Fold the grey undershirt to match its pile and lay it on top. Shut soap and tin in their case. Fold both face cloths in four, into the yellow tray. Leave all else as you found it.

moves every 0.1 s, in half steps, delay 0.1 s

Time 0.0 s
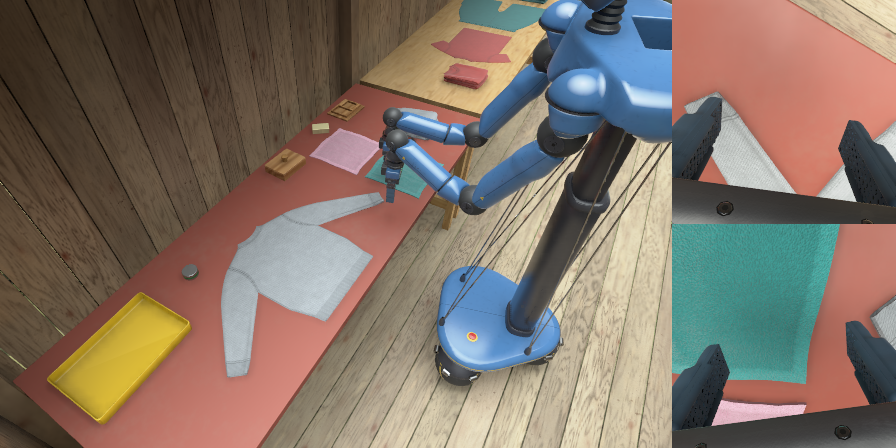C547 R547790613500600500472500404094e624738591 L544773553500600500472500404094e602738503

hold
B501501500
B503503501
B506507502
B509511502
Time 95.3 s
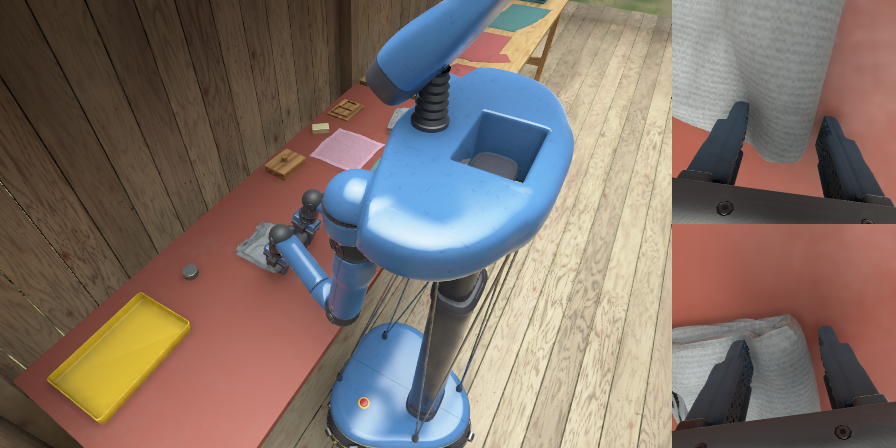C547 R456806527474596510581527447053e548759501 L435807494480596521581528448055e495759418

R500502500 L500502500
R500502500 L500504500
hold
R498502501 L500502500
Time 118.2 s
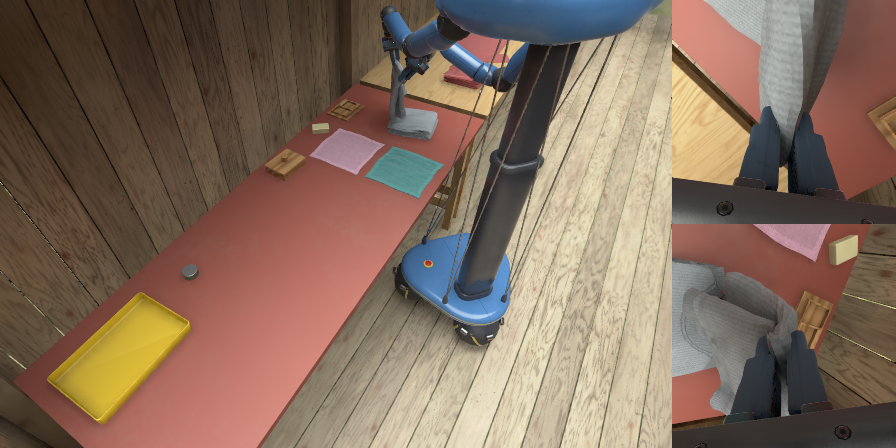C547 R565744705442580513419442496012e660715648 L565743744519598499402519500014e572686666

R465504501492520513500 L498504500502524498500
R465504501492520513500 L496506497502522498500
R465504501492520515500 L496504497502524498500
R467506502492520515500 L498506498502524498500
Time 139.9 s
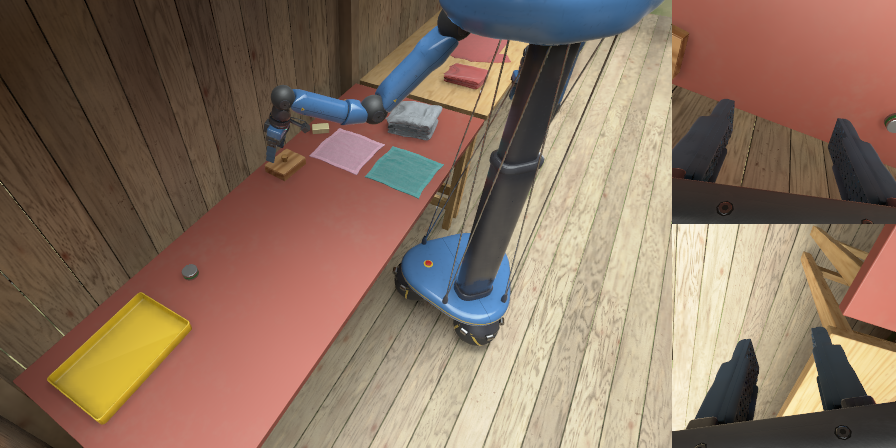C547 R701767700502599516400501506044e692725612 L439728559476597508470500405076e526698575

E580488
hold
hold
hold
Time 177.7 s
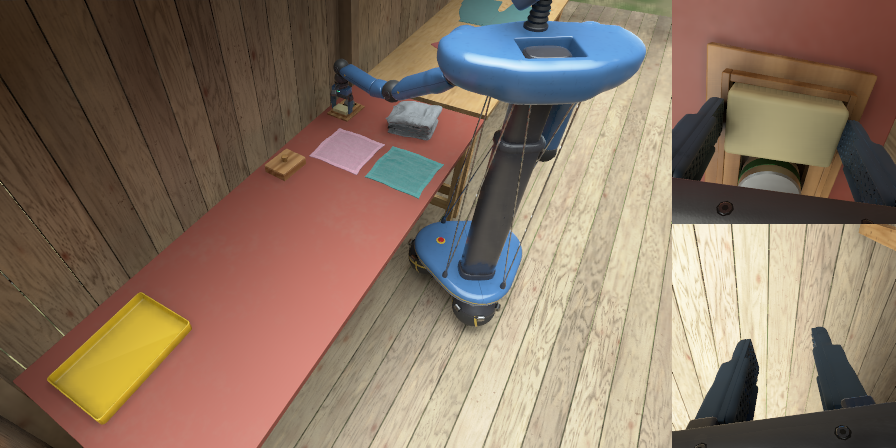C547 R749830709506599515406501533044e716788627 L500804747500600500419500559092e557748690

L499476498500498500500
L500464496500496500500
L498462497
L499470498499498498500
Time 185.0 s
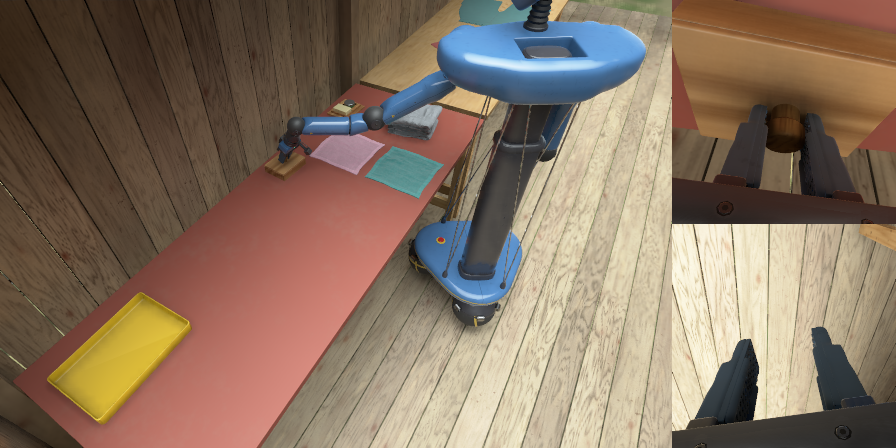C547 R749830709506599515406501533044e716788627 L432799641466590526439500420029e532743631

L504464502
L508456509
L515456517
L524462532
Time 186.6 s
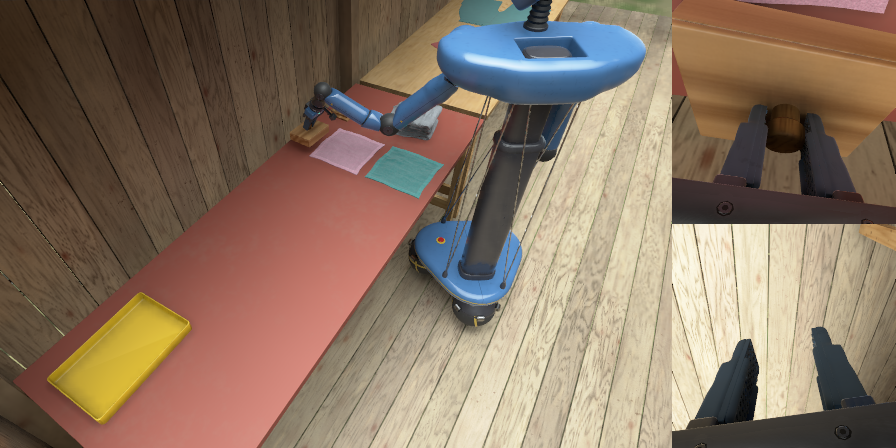C547 R749830709506599515406501533044e716788627 L460784684466591525440500420029e550764651

L540498565
L540500565
L542500566
L542498566
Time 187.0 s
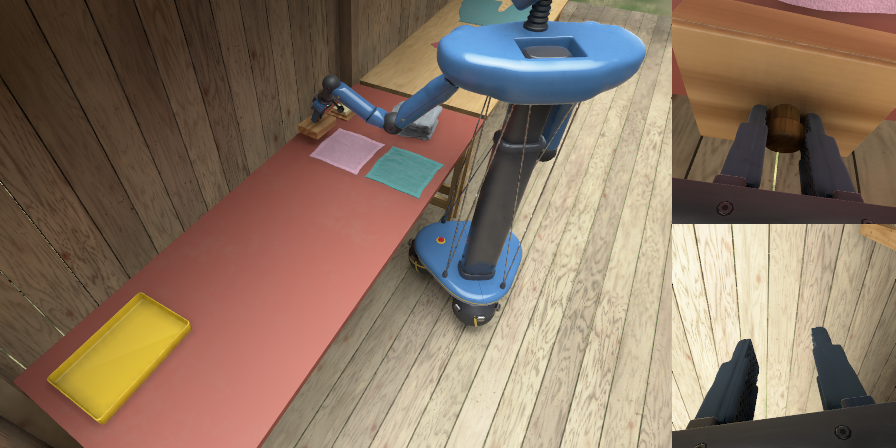C547 R749830709506599515406501533044e716788627 L469784698466591525440500420029e555767657

L541498564500498500500
L540498565
L540500565
L541500564
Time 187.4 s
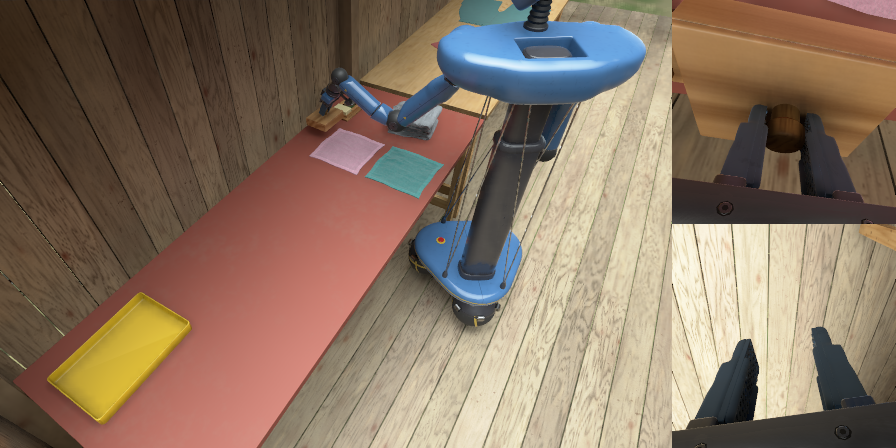C547 R749830709506599515406501533044e716788627 L478784713466591525441500420029e560768663

L542498566
L542498566
L540498565
L540498565
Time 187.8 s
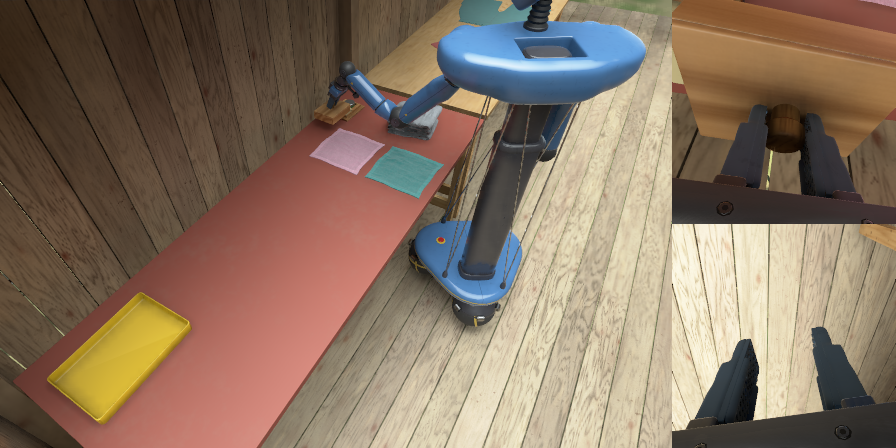C547 R749830709506599515406501533044e716788627 L488784727466591525440500420029e564768670

L540500565
L542502566
L541504564
L538508559
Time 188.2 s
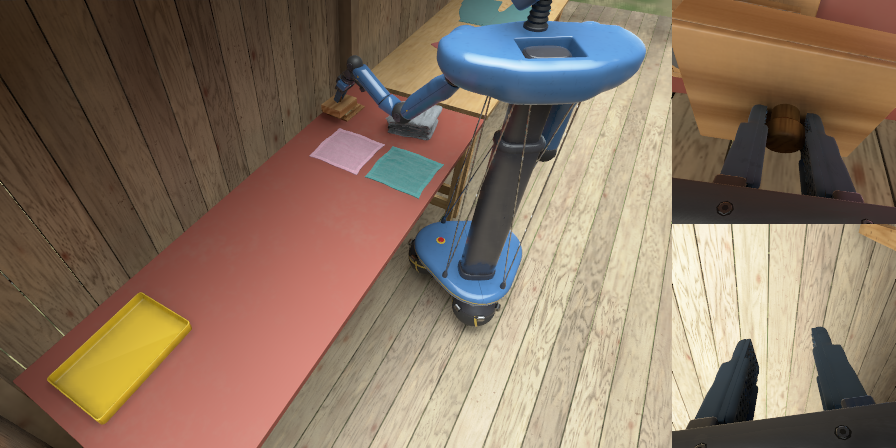C547 R749830709506599515406501533044e716788627 L496785742466591525440500420029e568767677

L533510555
L527508544
L520504532
L509502515
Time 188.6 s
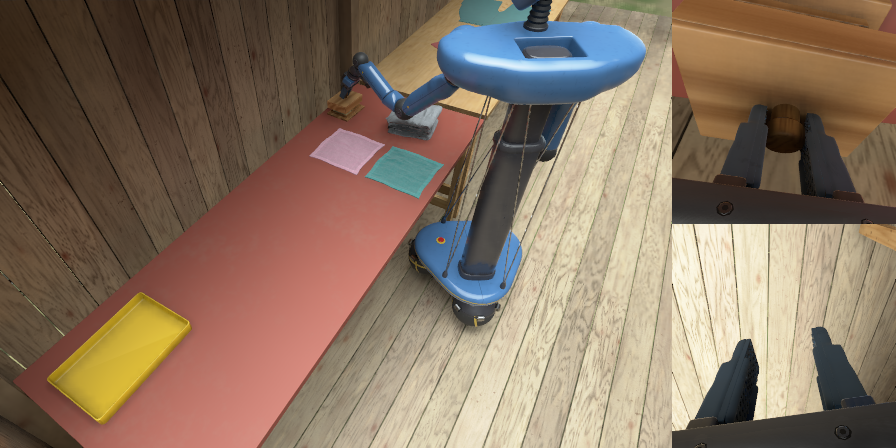C547 R749830709506599515406501533044e716788627 L503787753466591525440500420029e571766682

hold
hold
hold
L502500499500498500500
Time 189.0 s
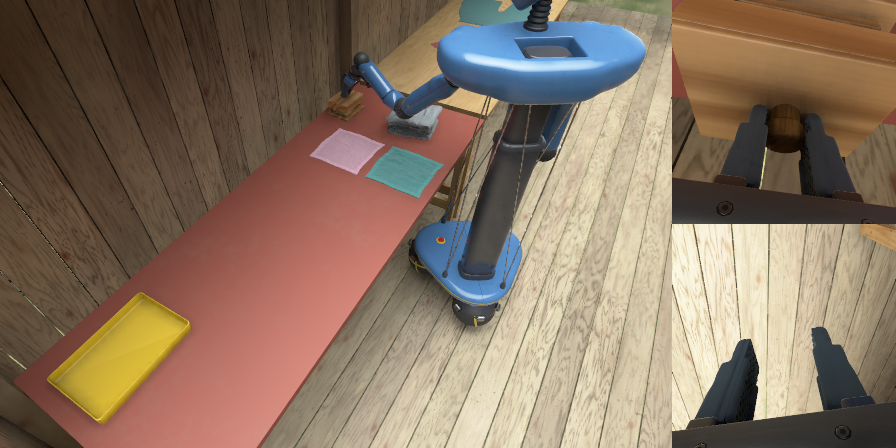C547 R749830709506599515406501533044e716788627 L504787754466591525440500420029e571765683

hold
L500502500
L500504500
L500506500
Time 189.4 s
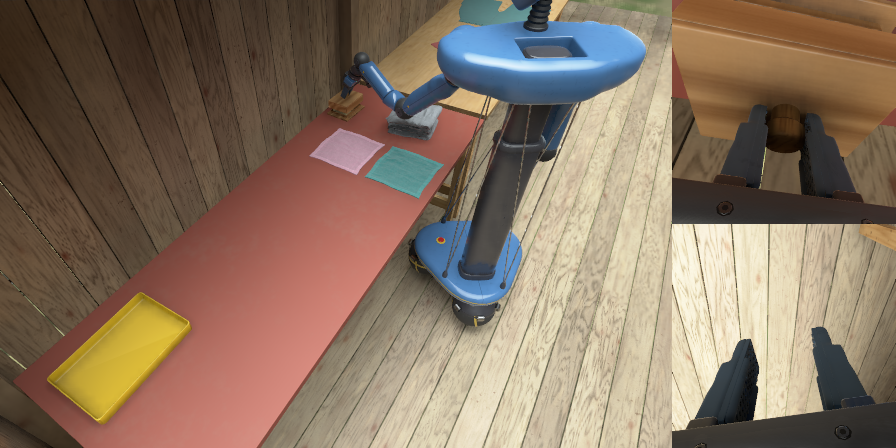C547 R749830709506599515406501533044e716788627 L504788754466591525441500419029e572765683

L500508500
L500508500
L502508499
L502508499
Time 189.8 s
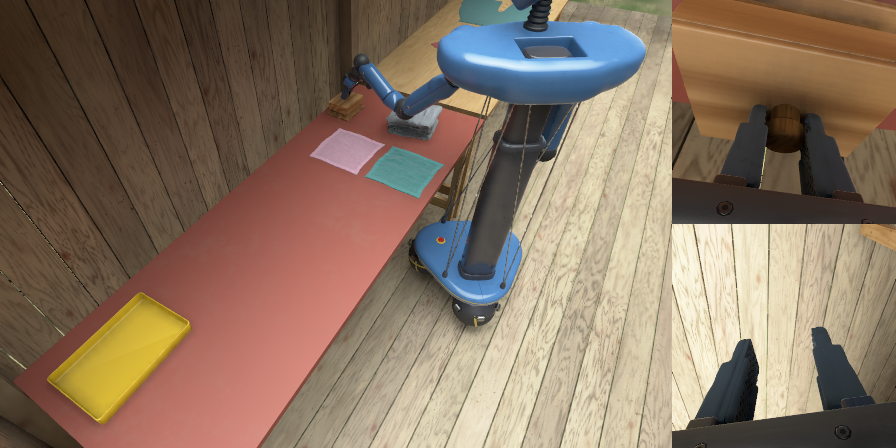C547 R749830709506599515406501533044e716788627 L504790754466591525441500419029e572766683

L500508500
L500508500
L499510498
L499510498
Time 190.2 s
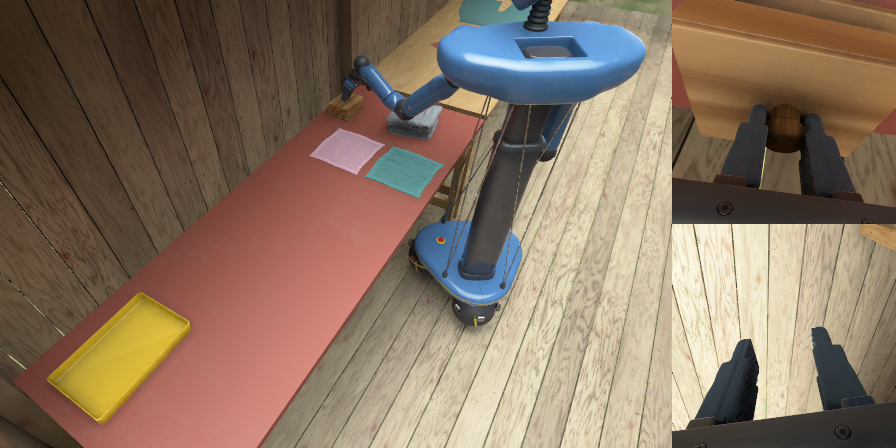C547 R749830709506599515406501533044e716788627 L504792754466591525441500419029e572766682

L500508500
L502508499
L502508499
L500508500
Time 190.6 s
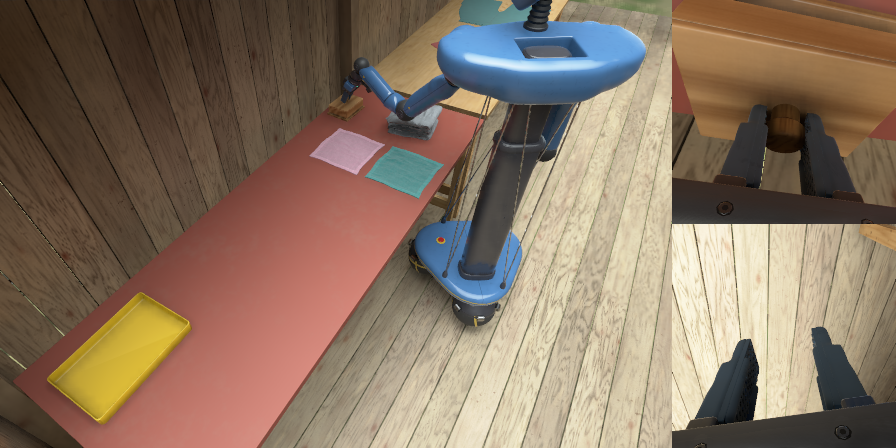C547 R749830709506599515406501533044e716788627 L504794754466591525441500419029e573767682

L500508500
L500508500
L500506500
L500498500
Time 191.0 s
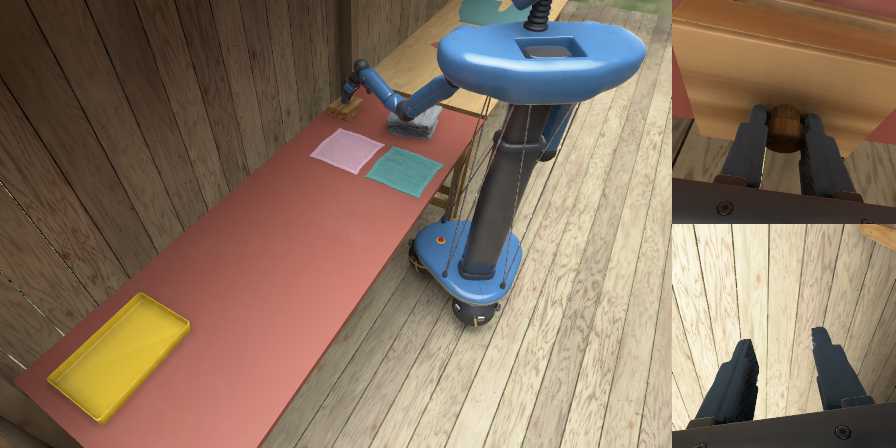C547 R749830709506599515406501533044e716788627 L504796754465590525441500419029e573767681

hold
hold
hold
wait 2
L502500499500500500519
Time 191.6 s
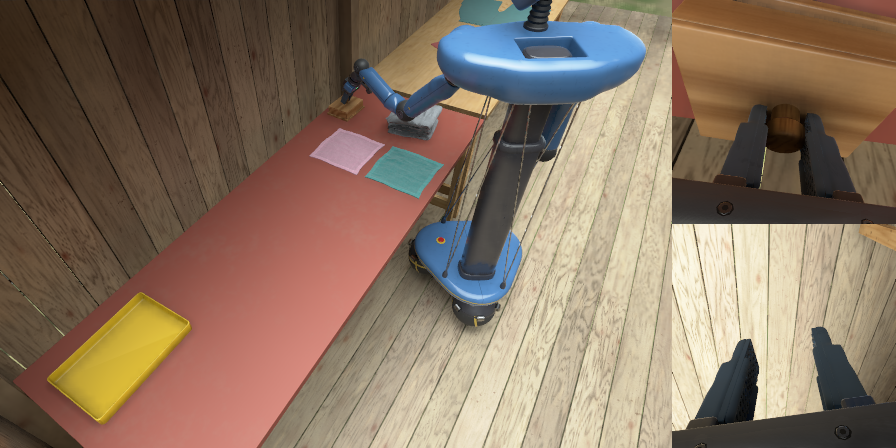C547 R749830709506599515406501533044e716788627 L504796754466591525441500419029e573767682

hold
hold
hold
hold
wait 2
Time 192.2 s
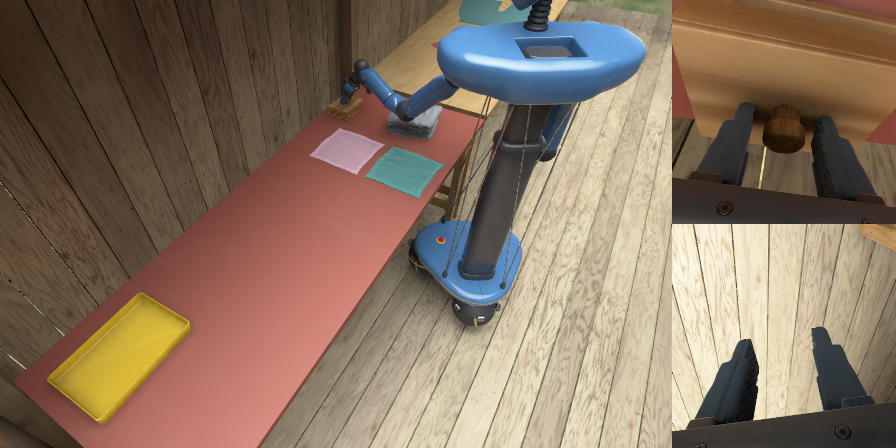C547 R749830709506599515406501533044e716788627 L504796754466591525441500419048e573767681

hold
R500498500 L500496500
R500490500e500490500 L500488500e502490499
R500476500e500476500 L500476500e502478499
R500464500e500464500 L499464498e502466499
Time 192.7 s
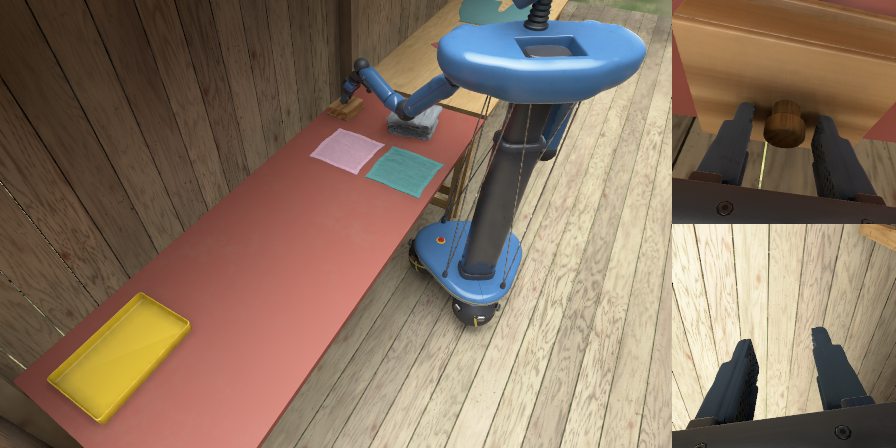C547 R749828709506599515406501533044e716788627 L504794754466591525441500419048e573767682

R500454500e500460500 L499454498e500460500
R500448500e501458502 L500448500e499458503
R500454500e501460502 L500454500e501460502
R500460500e500460500 L500460500e502462499
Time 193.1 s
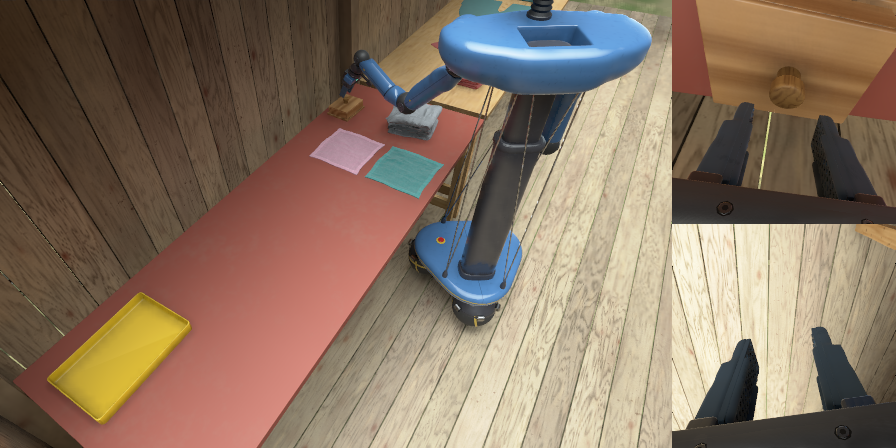C547 R749818709506599515406501533044e716779628 L504784754466591525441500419048e573758682

R500462500e500460500 L500462500e502462499
R502460499e500460500 L500460500e502462499
R502460499e500460500 L500458500e502462499
R500460500e500460500 L500458500e502460499
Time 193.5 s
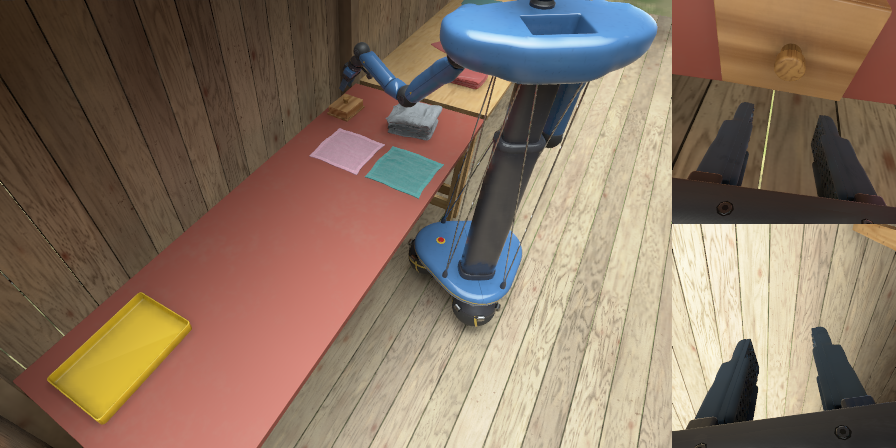C547 R749809709506599515406501533044e716770628 L504775754466591525441500419048e573749682

R500462500e499460498 L500462500e502462499
R500460500e500460500 L500462500e502462499
R499462498e499460498 L500462500e502462499
R500460500e500460500 L500460500e502462499
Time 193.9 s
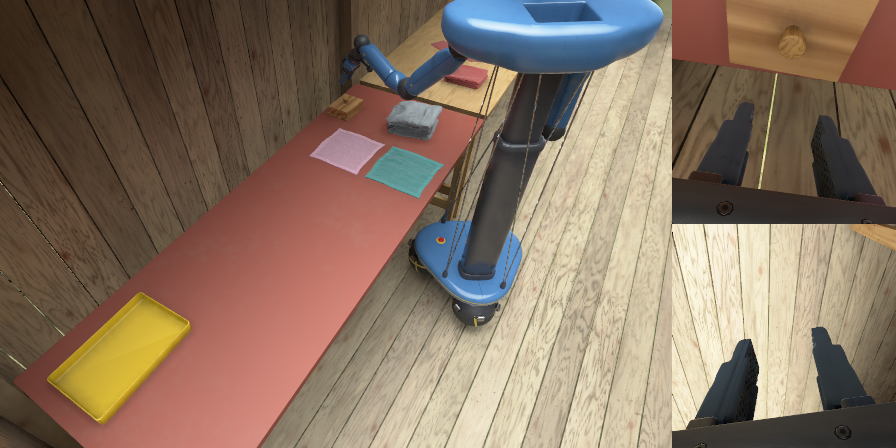C547 R749800709506599515406501533044e716762628 L504766754466591525441500419048e573740682

R500462500e500460500 L500462500e502462499
R500470500e499460498 L500470500e503464498
R499484498e498470497 L499482498e504474495
hold
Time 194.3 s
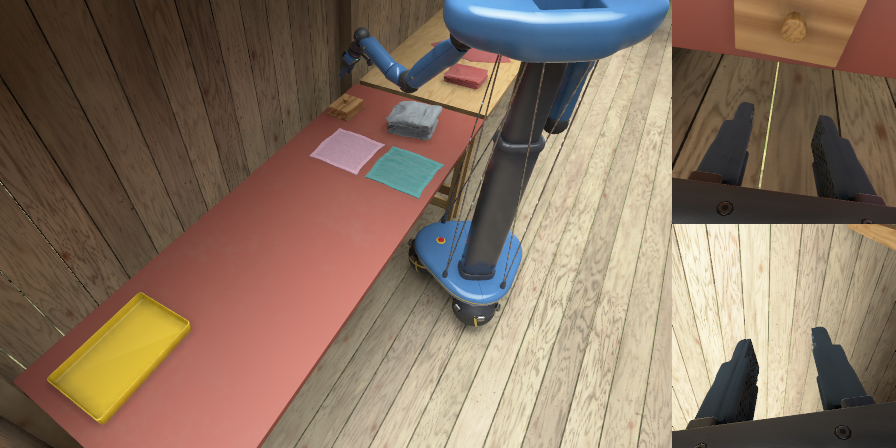C547 R749793709506599515406501533044e716753628 L504759754466591525441500419048e573732682

L500500500
hold
hold
hold
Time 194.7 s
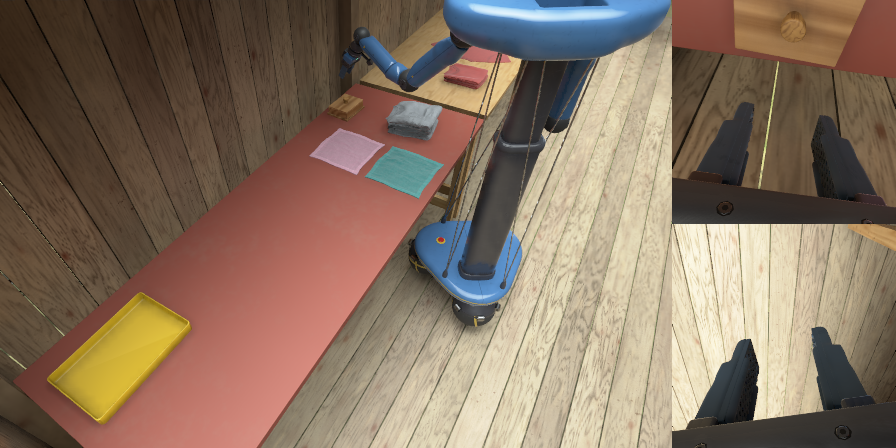C547 R748793709506599515406501533044e715751627 L504759754466591525441500419048e573730681

R496496500500494500500 L514498496498506501500
R490494499499486498500 L530500491495512503500
R484492500499480498500 L544502487493520504500
R478490499499476498500 L553502484492526502500
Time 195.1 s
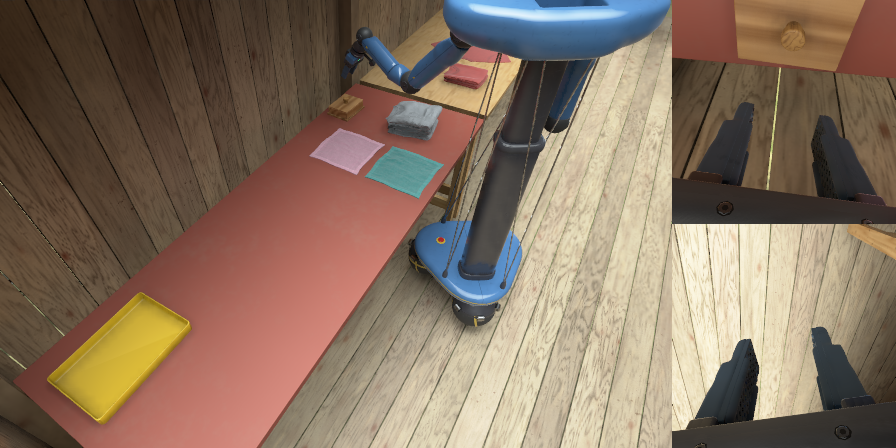C547 R747792709506599515403502526044e716751627 L508759753466591525436497423048e575732680

R476490498499472498500 L562502483490530503500
R474490499498468497500 L564502482489532505500
R474488499498468497500 L566504481489532505500
R473488498499470498500 L567506480489532505500
